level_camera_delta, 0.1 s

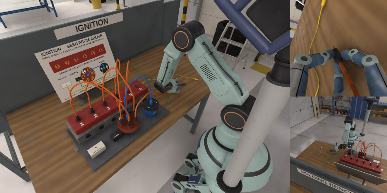R 226 753 884, 49 59 64, -35 81 -47, 14, tips 0 -18 146, 12 7 146, -12 7 146. Base. Camera 1621, 0 69 72, 100 -1 0

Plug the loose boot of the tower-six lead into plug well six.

R496471498500500500486t500515493i479489487m519488488 B500500500
